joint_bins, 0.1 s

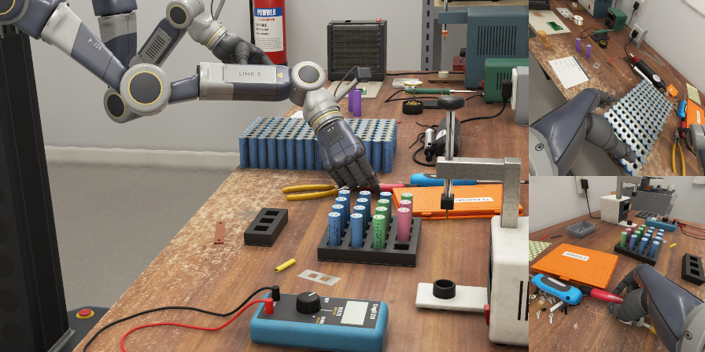R joints -9 56 -22 31 -28 -67 121, 740 -156 17, 52 10 -85, 20 -98 0, 5, tips 15 31 124, 16 60 126, 6 44 71, -10 40 63, -21 39 57. L joints -19 8 -1 126 -15 -88 97, 473 101 153, 55 -59 -59, -50 -80 33, 96, tips 15 12 123, 21 -106 124, 4 -106 125, -13 -107 122, -28 -104 102. Torso joints 518. Camera 890 -1488 495, -25 91 -32, 97 25 -4

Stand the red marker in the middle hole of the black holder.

129 127 129 137 129 122 123 0 128 127 128 128 129 129 128 128 128 128 128 127 128 129 127 128 128 128 128 128 128 128 255 128 128 128 128 128 128 128 128 128 128 128 128 128 128 128 128
